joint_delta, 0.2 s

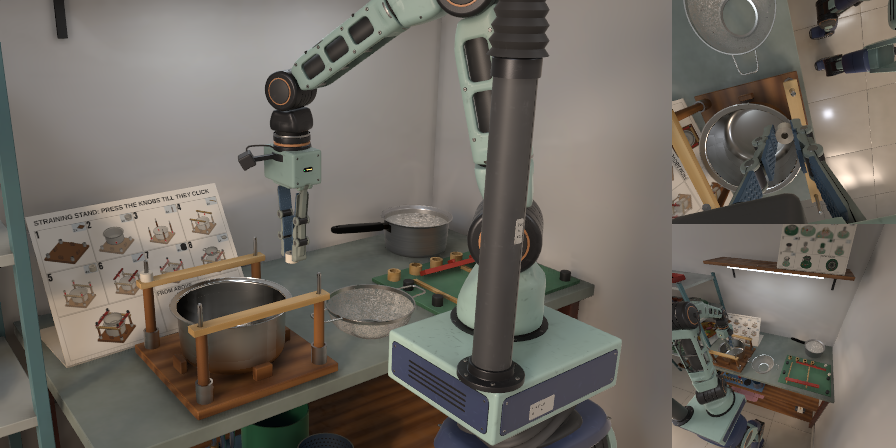R joints -39 6 -14 118 1 55 112, 375 161 1104, 0 -1 -100, -100 -3 0, 22. Torso joints 425. Base. Camera -656 798 1551, 77 -55 -32, -58 -82 1

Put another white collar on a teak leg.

R462517532450504532569478 B500500500
